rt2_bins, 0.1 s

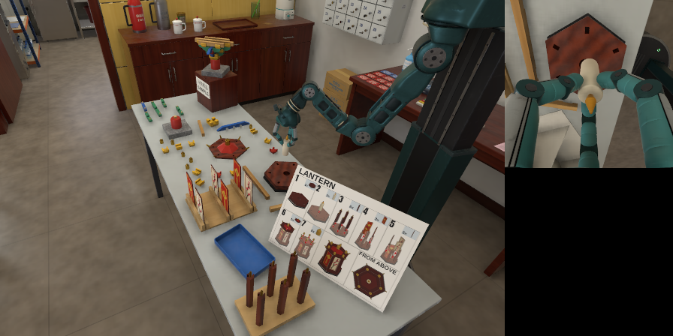R 446 -215 182, -1 0 -100, -98 21 1, 21, tips 0 -16 152, 17 10 152, -18 10 152. Base. Camera 862 792 896, -20 -75 -62, -97 24 2

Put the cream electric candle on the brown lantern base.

0 128 133 125 128 128 135 245 128 128 128 128 128 128 128 128 128 128 128 128
